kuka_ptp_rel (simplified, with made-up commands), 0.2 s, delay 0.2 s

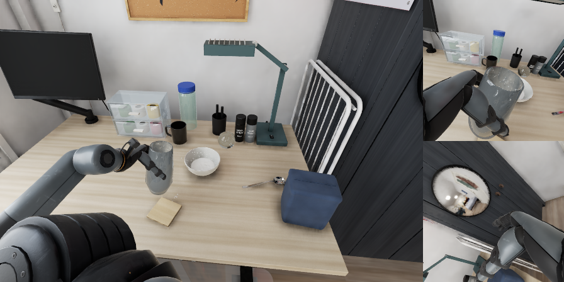R joints 20 48 -10 120 -131 42 -71, 578 -63 371, 37 93 -7, 89 -38 -24, 96, tips 17 -13 122, 29 106 124, 6 107 125, -18 107 121. L joints -54 30 51 114 -104 45 -142, 298 565 164, 58 -33 -74, -41 -91 8, 86, tips 16 6 124, 28 -98 125, 6 -96 126, -17 -95 122. Torso joints 620. Camera 106 68 650, 51 61 -61, 77 -64 0

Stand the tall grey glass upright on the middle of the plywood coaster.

R: PTP_REL {A1 0.23, A2 -0.06, A3 -0.03, A4 -0.03, A5 -0.05, A6 0.21, A7 0.09}
L: PTP_REL {A1 -2.58, A2 -8.24, A3 -3.29, A4 4.02, A5 -2.00, A6 -6.27, A7 -0.15}
L: GRIP(70.8)
SET_torso({t1 -1.0})
